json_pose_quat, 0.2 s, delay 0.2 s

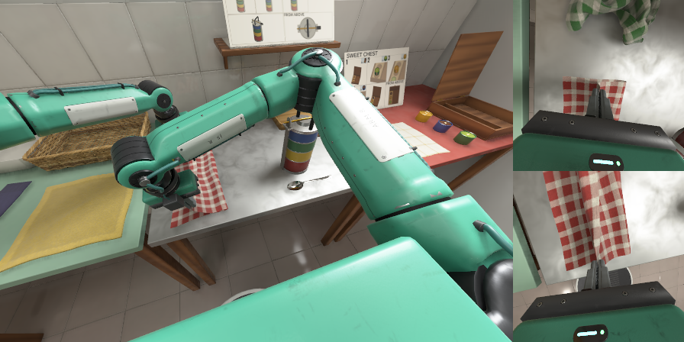R 436 74 73, 17 -17 -97, -1 -99 17, 2. L 725 73 73, 20 -15 -97, -1 -99 15, 2. Base. Camera 132 -23 484, 65 -21 -73, -30 -95 0
{"right": {"position": [0.436, 0.074, 0.073], "rotation": [0.085, 0.993, 0.004, 0.088], "gripper": 0.002}, "left": {"position": [0.725, 0.073, 0.073], "rotation": [0.078, 0.992, 0.003, 0.103], "gripper": 0.002}, "base": [0.000, 0.000, 0.000]}

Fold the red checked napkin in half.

{"right": {"position": [0.434, 0.123, 0.035], "rotation": [0.102, 0.991, 0.007, 0.088], "gripper": 0.000}, "left": {"position": [0.723, 0.123, 0.035], "rotation": [0.100, 0.990, 0.005, 0.101], "gripper": 0.000}}
